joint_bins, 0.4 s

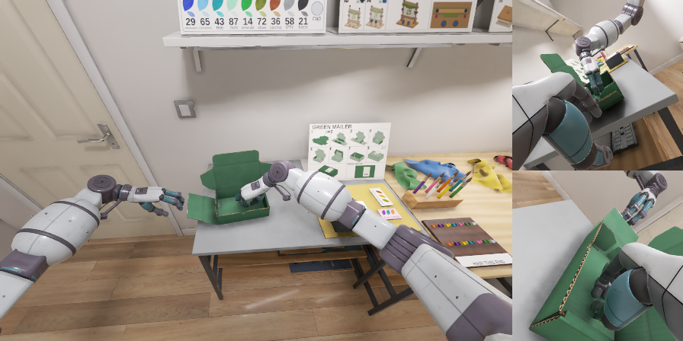R joints 55 30 -54 86 79 -59 -67, 690 -18 822, 23 10 -97, -11 99 7, 8, tips 21 47 150, 29 71 152, 6 80 154. L joints 40 48 -28 77 115 -75 -86, 644 315 870, 5 -43 -90, -11 89 -44, 56, tips 22 -20 153, 30 -96 155, 6 -97 155. Torso joints 539. Base. Camera 145 -6 1524, 74 -6 -67, -8 -100 0

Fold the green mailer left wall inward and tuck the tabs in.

128 128 128 128 128 128 128 49 128 128 128 128 128 128 128 128 128 127 119 127 130 125 134 129 120 128 128 128 128 128 128 128 128 128 128 128 128 128
